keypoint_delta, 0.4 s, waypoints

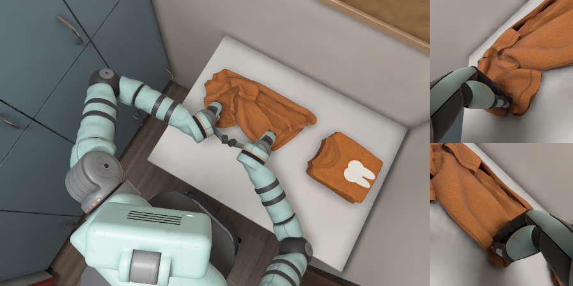R 160 1133 270, -3 100 3, 70 0 71, 0, tips 14 35 103, 18 46 105, 3 47 104. L 6 1131 359, 5 100 -2, -31 -1 -95, 0, tips 11 -38 105, 18 -39 104, 2 -44 106. Base. Camera 1146, 0 97 23, 100 0 0

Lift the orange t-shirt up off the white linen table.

R494504504506500493507500493t503526486i498483491m501491496 L506505498488500506487500507t507465481i497519489m502514493 B500500500
